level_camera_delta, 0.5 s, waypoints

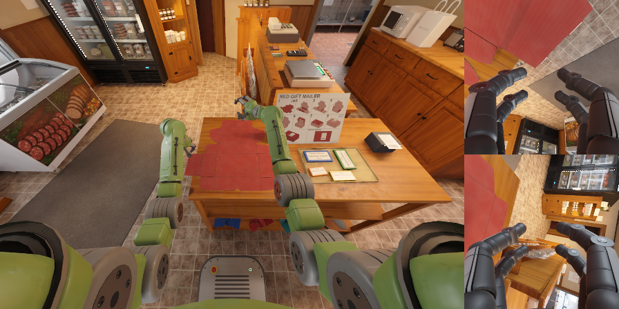R 44 492 709, -48 38 79, -24 -92 30, 40, tips 18 -28 147, 18 28 147, -18 28 147, -18 -28 147. L -257 649 535, -11 94 34, -82 11 -57, 40, tips 18 28 147, 18 -28 147, -18 -28 147, -18 28 147. Base. Head 0 52. Camera 1604, 0 79 62, 100 0 0

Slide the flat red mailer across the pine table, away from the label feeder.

R588582472492477436499t500500499i500500500m500501500r500499500 L518501533501531506499i500500500m500500500r500500500 B500500500 E502500
